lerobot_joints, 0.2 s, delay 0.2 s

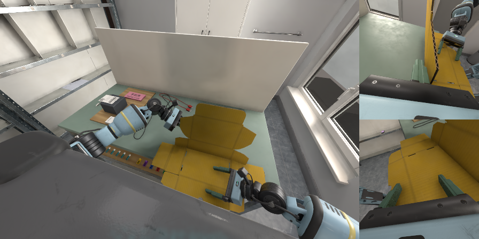R joints 52 51 -82 116 -100 19 -39, 333 -50 866, 15 85 -50, 99 -16 3, 96. L joints 52 35 -42 84 -73 67 -69, 498 108 959, 0 -89 -46, -100 0 0, 0. Torso joints 499. Base. Camera 113 27 1426, 66 23 -71, 33 -94 0
{"right_j1.pos": 52.0, "right_j2.pos": 50.8, "right_j3.pos": -82.4, "right_j4.pos": 115.6, "right_j5.pos": -99.6, "right_j6.pos": 19.3, "right_j7.pos": -39.2, "right_grip.pos": 87, "left_j1.pos": 52.1, "left_j2.pos": 34.8, "left_j3.pos": -42.4, "left_j4.pos": 83.9, "left_j5.pos": -73.4, "left_j6.pos": 67.4, "left_j7.pos": -69.2, "left_grip.pos": 0, "t1.pos": 499.1, "forward.pos": 0.0, "left.pos": 0.0, "turn_left.pos": 0.0}

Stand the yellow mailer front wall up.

{"right_j1.pos": 52.4, "right_j2.pos": 51.0, "right_j3.pos": -82.2, "right_j4.pos": 116.4, "right_j5.pos": -101.2, "right_j6.pos": 21.5, "right_j7.pos": -35.7, "right_grip.pos": 87, "left_j1.pos": 57.8, "left_j2.pos": 33.1, "left_j3.pos": -43.9, "left_j4.pos": 72.5, "left_j5.pos": -74.8, "left_j6.pos": 72.5, "left_j7.pos": -73.8, "left_grip.pos": 0, "t1.pos": 498.6, "forward.pos": 0.1, "left.pos": 0.0, "turn_left.pos": 0.0}
